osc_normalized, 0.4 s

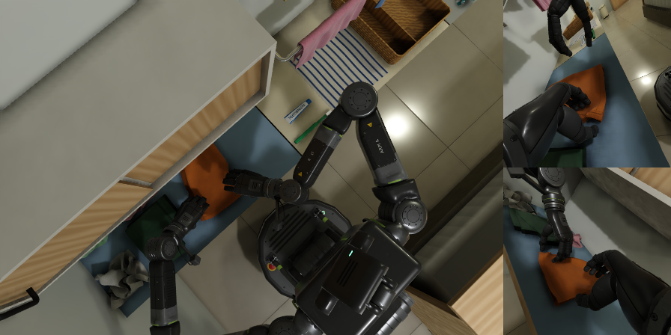R 437 42 99, 31 21 -93, 78 50 38, 50, tips 15 14 125, 21 79 125, 4 79 125, -13 80 122, -28 81 110. L 474 193 19, 2 -14 -99, -20 97 -14, 46, tips 15 -17 124, 21 -77 125, 4 -77 125, -13 -78 122, -28 -80 109. Base. Camera 361 56 1179, 8 -9 -99, -71 -70 0

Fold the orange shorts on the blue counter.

[0.000, 0.001, 0.000, 0.000, 0.000, 0.000, -0.04, 0.000, 0.000, 0.000, 0.000, 0.000, 0.000, 0.000, 0.000, 0.000, 0.000, 0.000, 0.000, 0.000, 0.000, 0.000, 0.008, -0.024, -0.017, -0.020, -0.010, -0.004, 0.63, 0.011, -0.127, -0.028, 0.000, 0.058, -0.012, 0.000, 0.030, -0.006, 0.000, 0.028, 0.000, 0.000, 0.032, 0.000, 0.000, 0.000, 0.000]
